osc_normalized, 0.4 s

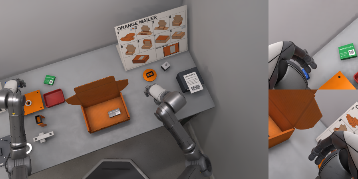R 551 -233 933, 0 0 -100, 77 64 0, 48, tips 13 18 134, 26 82 135, 7 83 135, -11 43 72. L 587 469 909, -3 -1 -100, -97 -23 4, 60, tips 12 -13 134, 25 -89 135, 7 -89 135, -11 -44 72. Base. Camera 210 -139 2099, 32 0 -95, 1 -100 0

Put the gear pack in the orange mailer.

[0.000, 0.000, 0.000, 0.000, 0.000, 0.000, 0.08, 0.000, 0.000, 0.000, 0.000, 0.000, 0.000, 0.000, 0.000, 0.000, 0.000, 0.000, 0.000, 0.359, 0.479, -0.017, -0.005, -0.002, 0.153, -0.24, -0.002, 0.006, 0.000, 0.000, -0.016, 0.000, 0.000, -0.015, 0.000, 0.000, 0.000, 0.000, 0.000, 0.000, 0.000]
